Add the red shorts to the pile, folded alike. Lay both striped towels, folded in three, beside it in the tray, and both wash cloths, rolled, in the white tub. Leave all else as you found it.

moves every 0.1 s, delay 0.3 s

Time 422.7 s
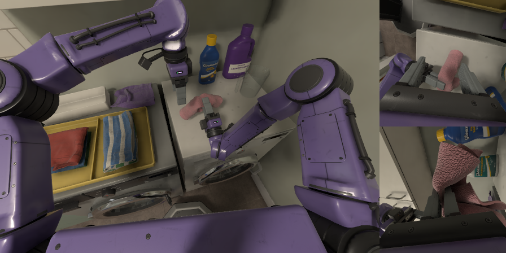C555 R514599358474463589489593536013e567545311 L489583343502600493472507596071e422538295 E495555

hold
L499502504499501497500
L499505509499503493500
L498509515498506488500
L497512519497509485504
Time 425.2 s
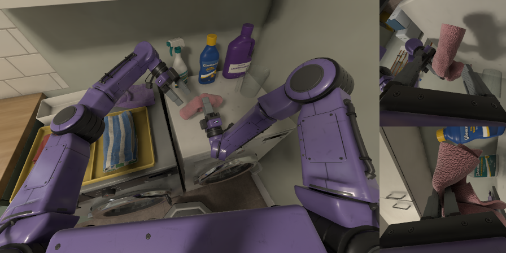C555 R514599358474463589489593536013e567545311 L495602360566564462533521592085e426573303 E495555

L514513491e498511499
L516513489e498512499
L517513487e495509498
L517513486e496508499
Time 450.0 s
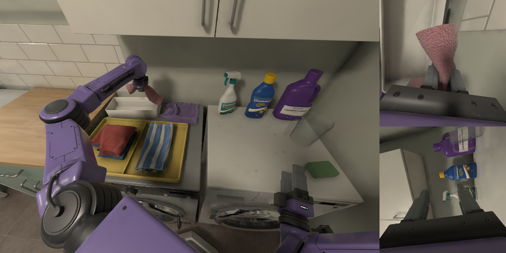C546 R583602303535483592506599516059e604538243 L424606432476582552501447585021e407566325 E532546

L484512500498500500500
L485514500497500500500
L485515500
L486515500498500500500
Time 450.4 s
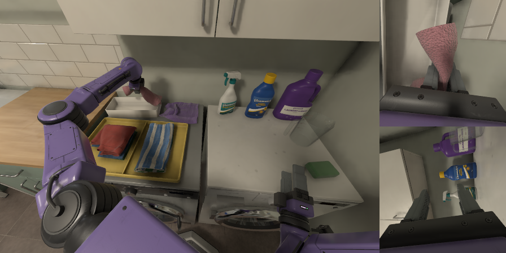C546 R583602303535483592506599516059e604538243 L418609432476583550501449586021e406567324 E532546

L485515500498500500500
L486515500497500500500
L486515500
L487515499497500500500
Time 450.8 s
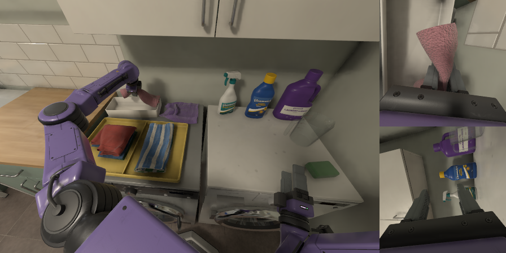C546 R583602303535483592506599516059e603538243 L413614432476585547501451587021e405568324 E532546

L487515499
L487516499497501499500
L488516499
L488516500497501499500
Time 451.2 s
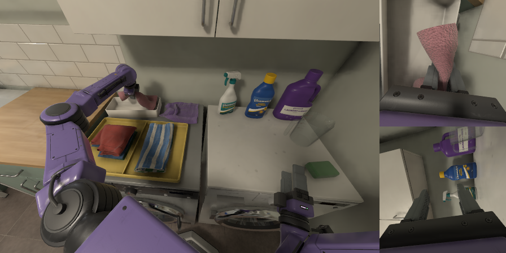C546 R583602303535483592506599516059e603538243 L408620432476586545501454589021e406569325 E532546

L490514500
L492511500
L495507499499500500500
hold
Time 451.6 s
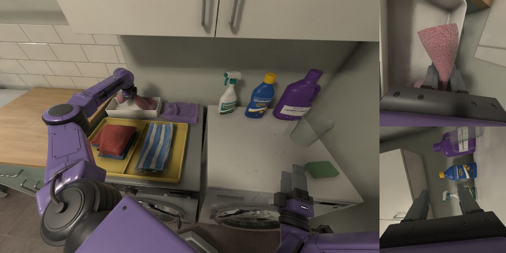C546 R583602303535483592506599516059e604538243 L404625432478588542501457590021e406570325 E532546

hold
hold
L503497498499500500500
L505494497497499499500
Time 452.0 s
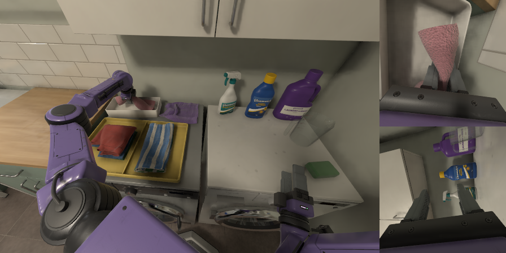C546 R583602303535483592506599516059e603538243 L403627431478588541501458591021e407570325 E532546

L508490494495499498500
L510488492494499498500
L512486491493499498500
L513486490492499498500
L513486490492498498500
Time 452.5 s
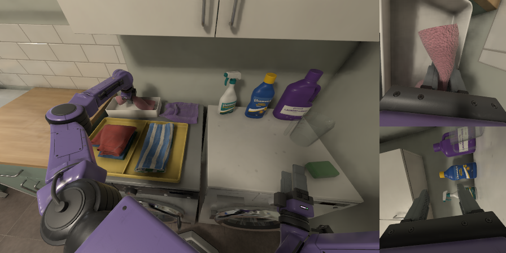C546 R583602303535483592506599516059e604538243 L404625430479590538500461592021e407570326 E532546

L514487490492498498500
L513487490492498498500
L514487490492498497500
L514487490493498497500
